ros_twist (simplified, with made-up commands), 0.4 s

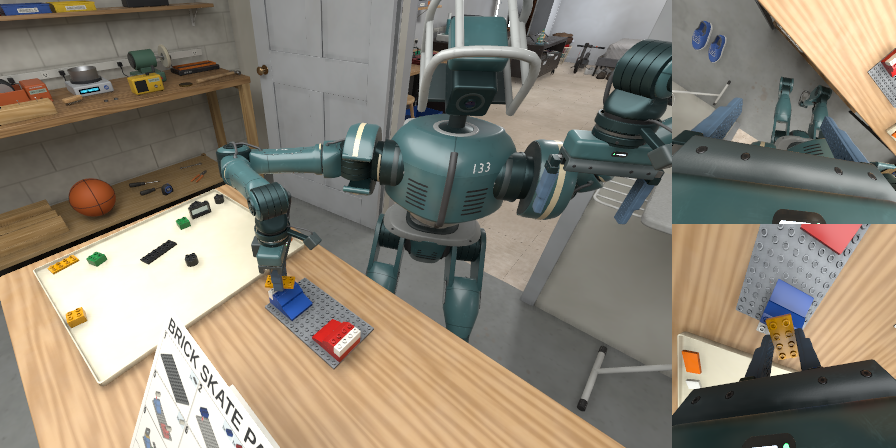R 356 -330 81, -1 -1 -100, 98 20 -1, 31. L 296 192 321, 0 0 -100, 0 -100 0, 110. Base. Camera 825 -71 626, -77 -21 -60, -26 97 0

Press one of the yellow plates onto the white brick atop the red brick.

right_twist: {linear: {x: 0.120, y: 0.245, z: 0.010}, angular: {x: 0.01, y: 0.00, z: 1.26}}
right_gripper: {position: 0.000}
left_twist: {linear: {x: 0.000, y: 0.000, z: 0.000}, angular: {x: 0.00, y: 0.00, z: 0.00}}
left_gripper: {position: 0.110}
cmd_vel: {linear: {x: 0.000, y: 0.000}, angular: {z: 0.000}}
